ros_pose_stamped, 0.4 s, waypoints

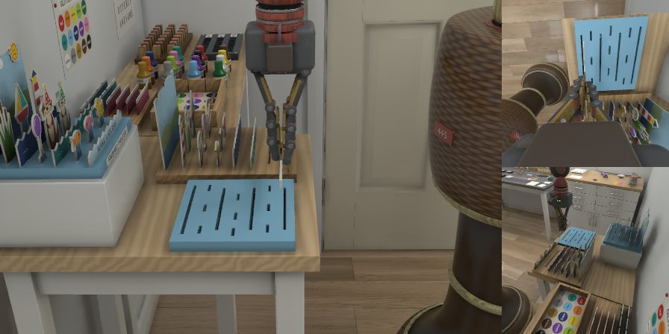R 559 147 891, 0 -1 -100, 95 -32 1, 1. Camera 808 943 1261, -22 -87 -43, -96 26 -4
pose: {position: {x: 0.5591, y: 0.1474, z: 0.8906}, orientation: {x: 0.812, y: 0.584, z: -0.001, w: 0.004}}
gripper: {position: 0.0014}

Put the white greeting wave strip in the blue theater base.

pose: {position: {x: 0.5685, y: 0.1908, z: 0.8629}, orientation: {x: 0.813, y: 0.583, z: 0.005, w: 0.001}}
gripper: {position: 0.0004}
